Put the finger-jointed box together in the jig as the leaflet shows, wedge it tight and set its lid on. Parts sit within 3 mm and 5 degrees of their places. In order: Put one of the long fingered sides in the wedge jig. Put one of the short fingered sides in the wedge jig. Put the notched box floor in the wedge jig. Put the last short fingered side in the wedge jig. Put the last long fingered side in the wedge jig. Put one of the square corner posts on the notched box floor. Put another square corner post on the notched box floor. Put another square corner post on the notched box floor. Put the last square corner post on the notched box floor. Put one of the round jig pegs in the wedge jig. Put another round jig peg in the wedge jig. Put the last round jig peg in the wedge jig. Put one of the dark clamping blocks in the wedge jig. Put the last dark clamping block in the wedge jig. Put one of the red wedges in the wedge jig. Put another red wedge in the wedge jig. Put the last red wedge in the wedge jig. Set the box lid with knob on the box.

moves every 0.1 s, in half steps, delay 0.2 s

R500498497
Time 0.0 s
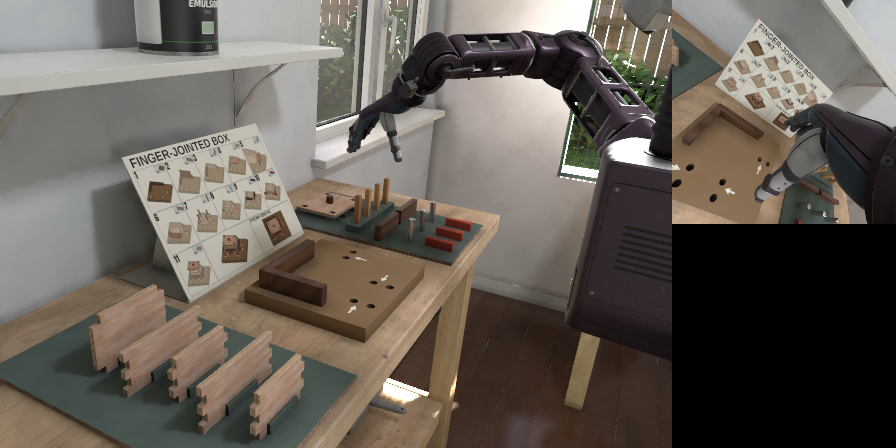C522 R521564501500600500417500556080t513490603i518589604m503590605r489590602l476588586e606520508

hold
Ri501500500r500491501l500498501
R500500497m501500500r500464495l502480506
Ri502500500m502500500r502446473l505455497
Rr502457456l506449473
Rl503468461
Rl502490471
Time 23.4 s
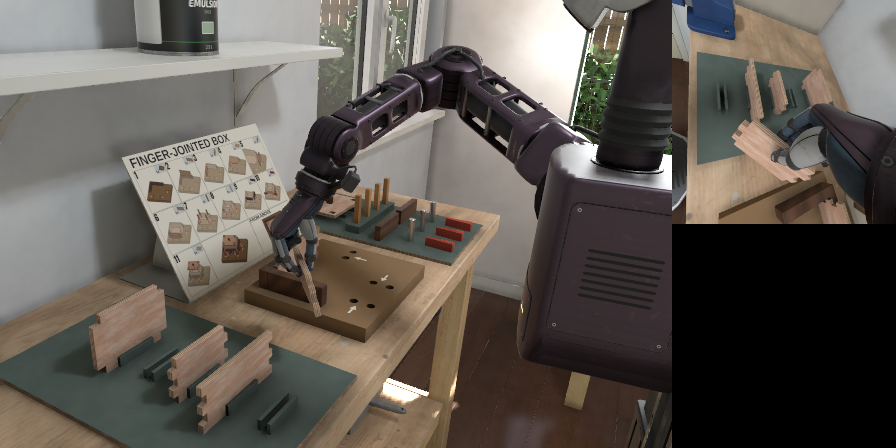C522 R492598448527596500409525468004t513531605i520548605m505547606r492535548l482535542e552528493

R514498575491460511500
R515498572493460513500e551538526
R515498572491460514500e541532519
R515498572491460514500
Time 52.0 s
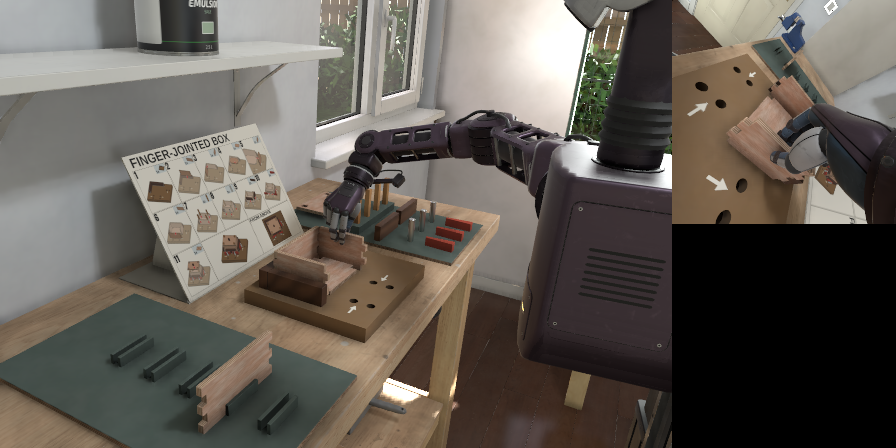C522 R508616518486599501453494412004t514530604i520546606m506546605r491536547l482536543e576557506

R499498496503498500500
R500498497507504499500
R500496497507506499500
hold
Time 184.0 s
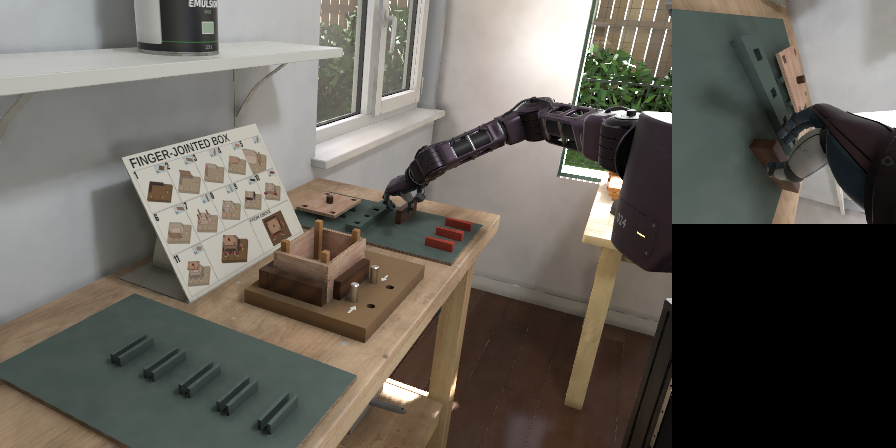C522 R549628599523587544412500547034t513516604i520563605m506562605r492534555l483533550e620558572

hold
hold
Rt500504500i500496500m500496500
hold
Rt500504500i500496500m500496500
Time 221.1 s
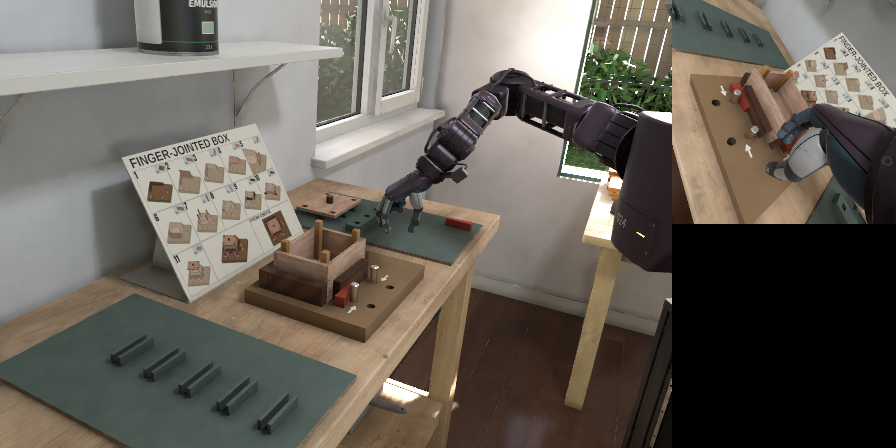C522 R540605514500600498400500500034t512516605i520563606m505563605r492534555l482533550e604545567

R557508598497542497500
R555510597496544496500
R554508596496544496500
R555510597496544496500
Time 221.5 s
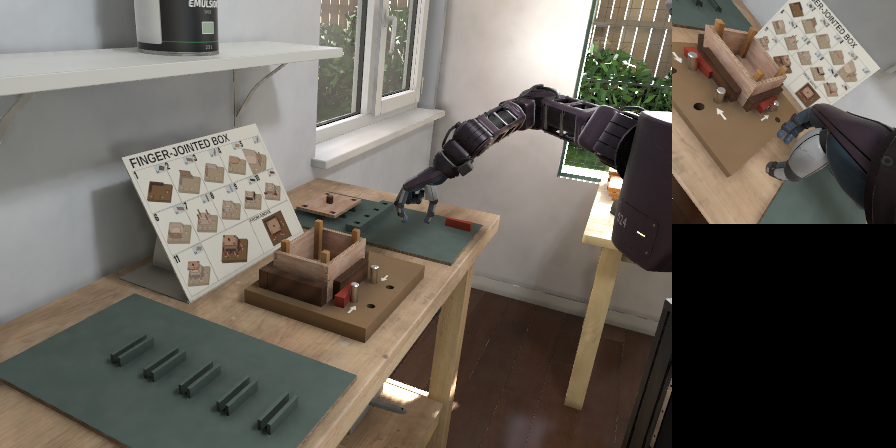C522 R551606533501600495404502527034t512516605i520563606m505563605r492534555l482533550e624554573

R557510596497544497500
R555510594496542499500
R555510594496544499500e577514490
R555510597496544496500e571502490
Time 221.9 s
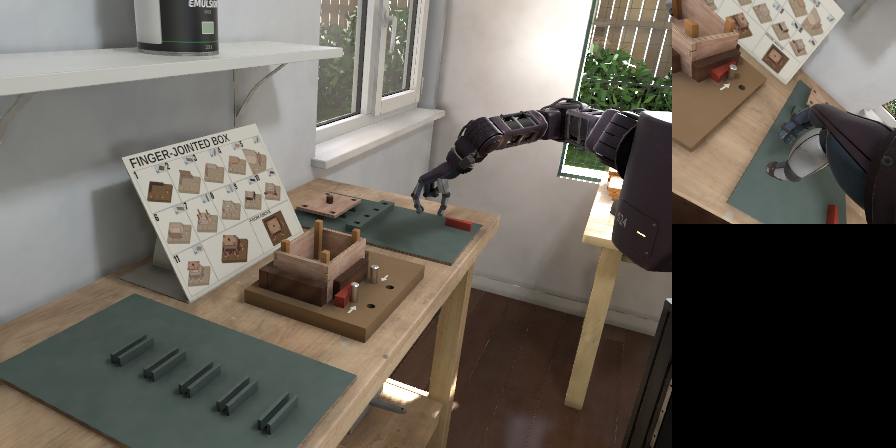C522 R562609552500600491416505554034t512516605i520563606m505563605r492534555l482533550e643560573

R554510596496544496500e562492490
R551510590497542497500e551488489
R548510581499544499500e541486491
R544510566499544499500e530480493
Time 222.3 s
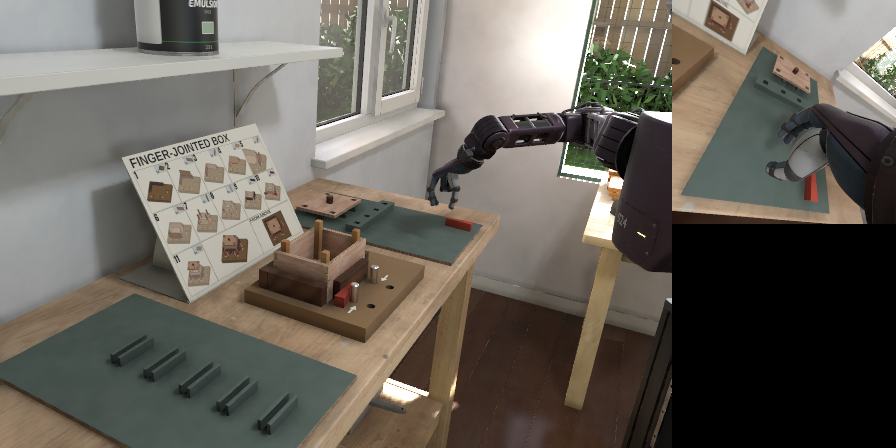C522 R572611571499599487435509575034t512516605i520563606m505563605r492534555l482533550e655560571

R537512550499544501500e518476496
R532514536500542503500e507472499
R527514524503542503500e501476501
R522514517501544501500e493472501
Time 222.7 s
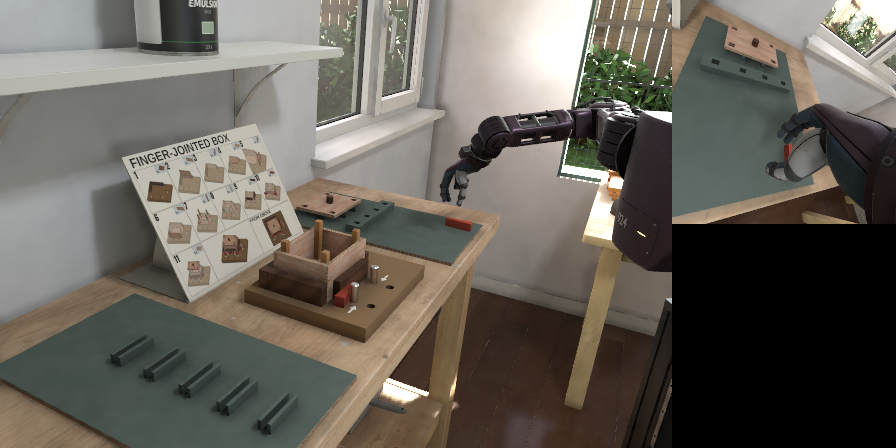C522 R579613581495599487457510590034t512516605i520563606m505563605r492534555l482533550e659557570

R521516513500544503500e489472503
R522516512500544503500e484468504
R522516512503542503500e482474504
R521514513503542503500e482476504
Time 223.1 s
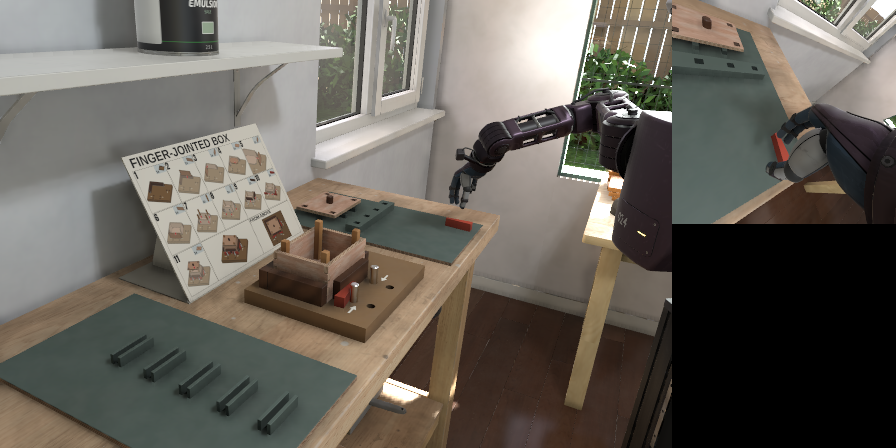C522 R585616586489599489488509599034t512516605i520563606m505563605r492534555l482533550e658550570

R522516514501542504500e480476503
R522514514500544503500e477478503
R522514512500544503500e476478504
R522514512500544503500e473482504
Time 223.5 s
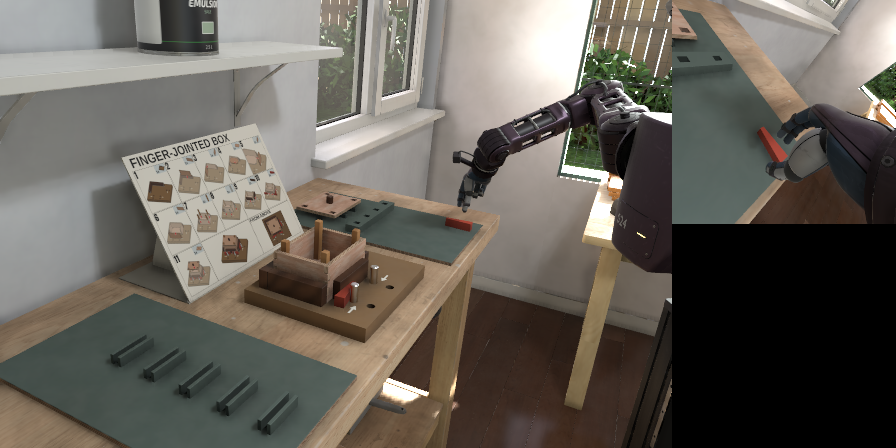C522 R589619589484599494516508598034t512516605i520563606m505563605r492534555l482533550e654545571

R521514513501542504500e476484504
R518512510501532501500e480490503
R511508506501522501500e484492501
R507504502500512500500e492496500
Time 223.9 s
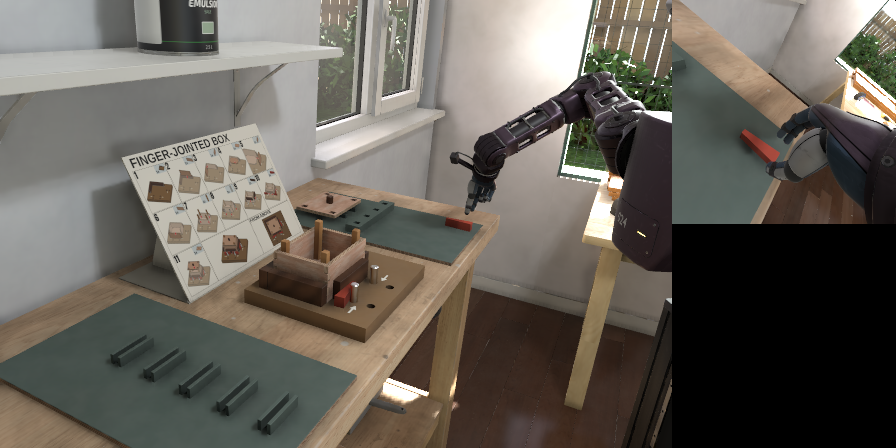C522 R593622592481598499542509590034t512516605i520563606m505563605r492534555l482533550e650542572

R501500499
hold
hold
hold
hold
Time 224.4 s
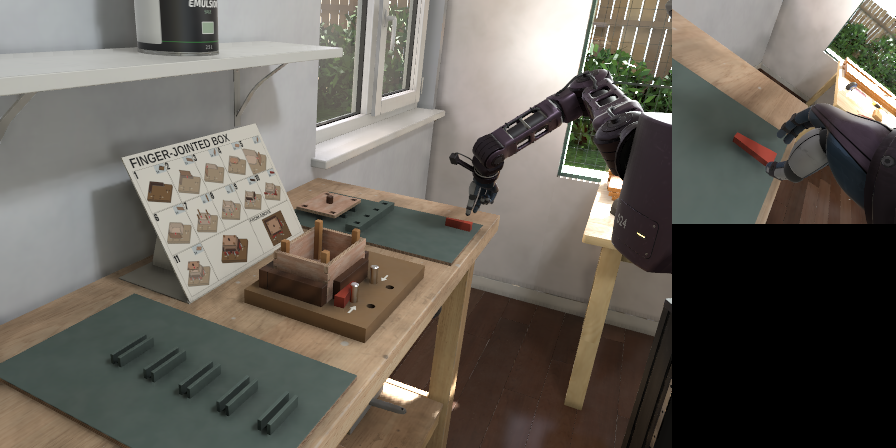C522 R594623592481598500547509588034t512516605i520563606m505563605r492534555l482533550e649541572

hold
R496500499
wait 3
R499508499
R500520497
R500538497
